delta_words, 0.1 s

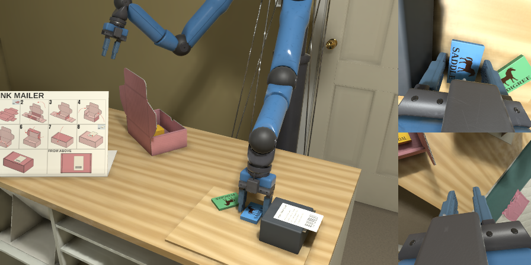R -376 420 1604, -28 90 -33, -83 -41 -39, 30. L 164 713 937, -7 99 -12, -87 0 49, 65. Base. Camera 737, 0 44 90, 100 0 0

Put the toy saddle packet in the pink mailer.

R right 0 L away 1 tipaway 0 close 24 B500500500
